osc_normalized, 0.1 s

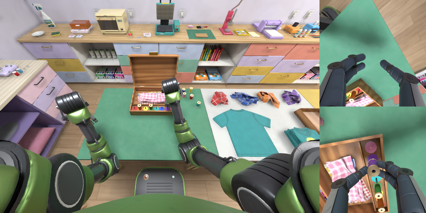R 567 -58 914, -3 0 -100, -100 8 3, 16, tips 0 -17 144, 12 17 146, -12 15 146. L 414 403 962, 0 0 -100, 67 74 0, 33, tips 0 26 145, 12 -25 146, -12 -24 146. Base. Head 0 55. Camera 105 1 1533, 57 0 -82, 0 -100 0

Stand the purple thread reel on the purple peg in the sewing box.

[0.000, 0.002, -0.016, 0.000, 0.000, 0.000, 0.98, 0.000, 0.000, 0.000, 0.000, 0.000, 0.000, 0.000, 0.000, 0.000, 0.000, 0.000, 0.000, 0.000, 0.000, 0.000, 0.47, 0.000, 0.000, 0.000, 0.000, 0.000, 0.000, 0.000, 0.000, 0.000, 0.000, 0.000, 0.000, 0.000, 0.000]
